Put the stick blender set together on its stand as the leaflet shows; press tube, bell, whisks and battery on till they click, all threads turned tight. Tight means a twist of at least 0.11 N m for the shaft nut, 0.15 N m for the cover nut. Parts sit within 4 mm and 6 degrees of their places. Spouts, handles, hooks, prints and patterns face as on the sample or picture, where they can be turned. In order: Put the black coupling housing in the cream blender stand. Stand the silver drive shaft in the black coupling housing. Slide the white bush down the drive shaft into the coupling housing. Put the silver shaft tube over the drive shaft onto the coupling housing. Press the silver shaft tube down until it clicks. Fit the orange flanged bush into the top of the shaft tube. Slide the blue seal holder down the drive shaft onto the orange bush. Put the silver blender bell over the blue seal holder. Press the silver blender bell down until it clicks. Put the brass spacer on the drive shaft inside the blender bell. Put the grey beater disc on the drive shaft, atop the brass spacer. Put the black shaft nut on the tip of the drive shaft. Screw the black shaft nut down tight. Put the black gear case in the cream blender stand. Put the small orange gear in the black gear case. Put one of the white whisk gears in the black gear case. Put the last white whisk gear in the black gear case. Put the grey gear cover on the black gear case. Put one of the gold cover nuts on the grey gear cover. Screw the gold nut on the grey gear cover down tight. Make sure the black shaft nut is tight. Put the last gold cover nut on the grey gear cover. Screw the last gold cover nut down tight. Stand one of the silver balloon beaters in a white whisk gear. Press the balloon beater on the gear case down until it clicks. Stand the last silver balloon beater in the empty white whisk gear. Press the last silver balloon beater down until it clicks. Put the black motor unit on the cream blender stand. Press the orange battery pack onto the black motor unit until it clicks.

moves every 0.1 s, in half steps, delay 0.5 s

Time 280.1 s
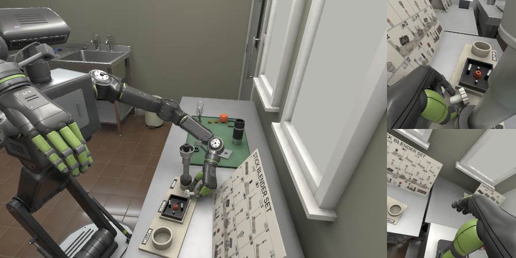C531 R436570340499600500592501461096t515488623i521606624m504606625r487607622l472604602e339524332 L502673415437575480467498594006t516468624i516439624m507456571r490460563l479461557e471618495

Lt500499500i500501500
Lm500500501r500500501
Li500502500
Lt500499500
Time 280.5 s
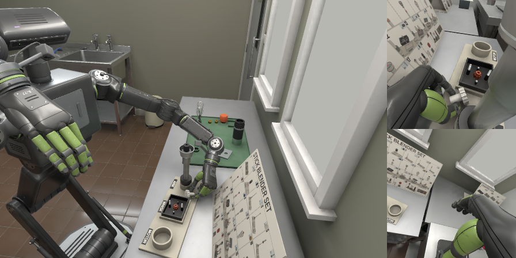C531 R436570340499600500592501461096t515488623i521606624m504606625r487607622l472604602e339524332 L502673415437575479466498594005t516467623i516439624m507456568r490459560l479460555e471618496

hold
Lt499498500i500502500
Lt500497499
L497498500500498500500i501503499
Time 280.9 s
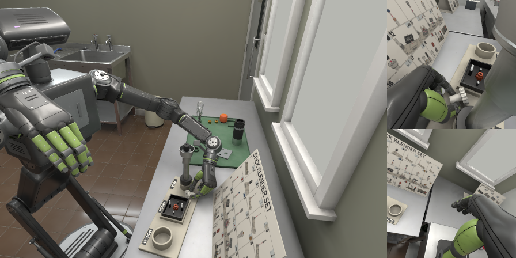C531 R436570340499600500592501461096t515488623i521606624m504606625r487607622l472604602e339524332 L502673415438575476461498592005t516467624i516439625m507456568r490459560l479460555e470619498

Lt500496499i501505499m500500499r500500499
Ll500500499
L499492501t500498500i500503500
L500480503l501500500
L506464503t500496499i500503499m500500501r500500501
L513452504i500504499
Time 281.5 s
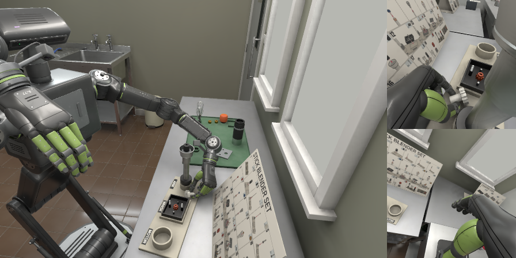C531 R436570340499600500592501461096t515488623i521606624m504606625r487607622l472604602e339524332 L502673415438574475460498592004t516466624i516440625m507456568r490459560l479460555e470619499

L513448507501500496500
L510448507503502486500
L510454510508502477500
L513464518513500470500e504460533
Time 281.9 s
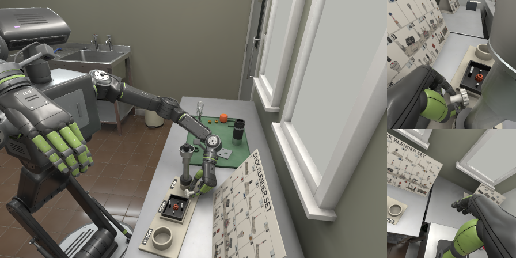C531 R436570340499600500592501461096t515488623i521606624m504606625r487607622l472604602e339524332 L503670416438575475460498592004t515467624i516440625m507456567r490459560l479460554e471617500

L514472525513500467500e502460535
L514480528511502466500
L516484530513502465500
L516488530514500466500
